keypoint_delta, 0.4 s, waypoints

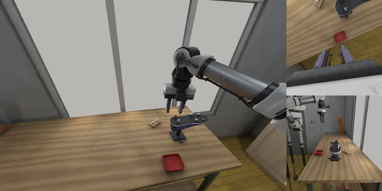R 139 270 350, -2 100 3, 100 2 -7, 44. Base. Camera 628, 0 49 87, 100 0 0

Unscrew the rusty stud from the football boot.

R540570593538500531471498458 B500500500
